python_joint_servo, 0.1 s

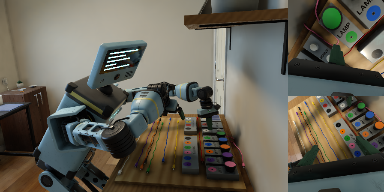R joints 133 41 -74 115 101 -65 7, 491 -41 237, 23 63 -74, 94 -34 0, 110. L joints 129 24 -89 60 91 -84 -28, 693 185 85, 14 -9 -99, -89 -44 -9, 0. Torso joints 290. Base. Camera 587 -1156 631, -19 95 -25, 98 19 -6
right.servo_j([2.324, 0.717, -1.288, 1.999, 1.759, -1.139, 0.121])
right.gripper.move(0.110)
left.servo_j([2.243, 0.418, -1.561, 1.048, 1.597, -1.471, -0.486])
left.gripper.move(0.000)
torso.move(0.290)
base.move(0.000, 0.000, 0.000)

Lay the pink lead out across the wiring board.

left.servo_j([2.249, 0.375, -1.559, 0.970, 1.611, -1.539, -0.677])
